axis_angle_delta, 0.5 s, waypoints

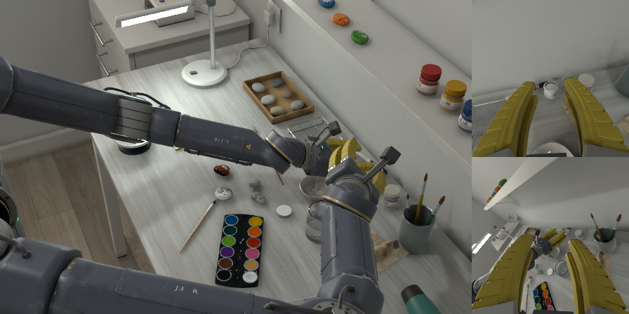R 741 -67 289, 62 70 -36, 40 -67 -63, 63. L 893 122 79, 92 -13 -38, -14 -99 0, 51. Camera 128 -846 1168, 30 68 -67, 91 -41 -1

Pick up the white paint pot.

right position: 0.0 0.0 0.0; gripper: 6.2
left position: 5.2 -0.5 -2.1; rotation: 0.88 0.33 0.33 0.2; gripper: 4.2
